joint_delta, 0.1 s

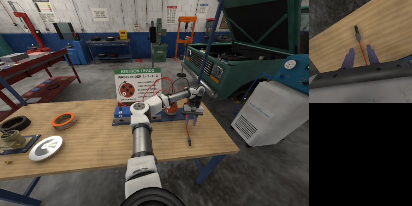R joints -13 89 87 81 -104 -102 -59, 700 -259 129, -31 6 -95, 18 98 0, 35. Torso joints 669. Base. Camera 256 -3 653, 79 -3 -62, -4 -100 0

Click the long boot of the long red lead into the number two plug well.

R541484550413434485538500 T496 B500500500
